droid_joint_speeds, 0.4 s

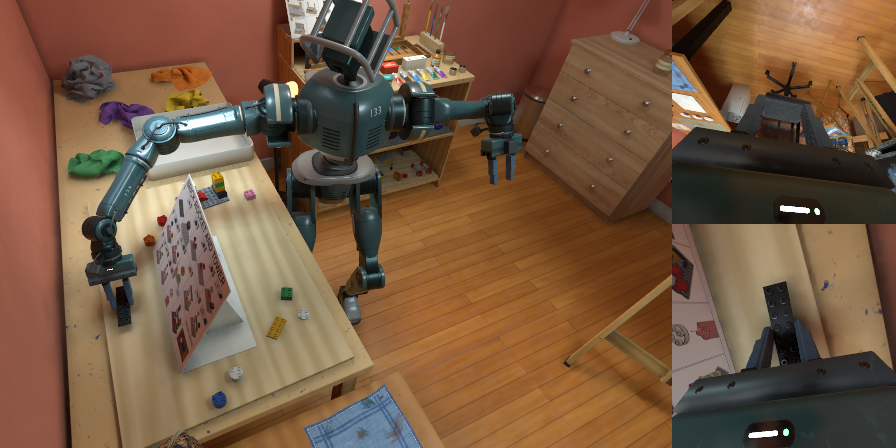R joints 77 83 -101 58 -57 49 -50, 436 -662 45, 43 9 -90, 20 -98 0, 31. L joints 122 107 -88 139 -91 99 -136, 305 412 283, 45 12 -88, -25 97 0, 50. Torso joints 380. Base. Camera 1172 -292 1037, -69 18 -71, 18 98 7

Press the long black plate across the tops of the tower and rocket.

[0.08, 0.71, 0.17, 0.78, -0.52, 0.02, 0.72, 1.00, 0.00, 0.00, 0.00, 0.00, 0.00, 0.00, 0.00, 0.55, 0.000, 0.000, 0.000, 0.000]
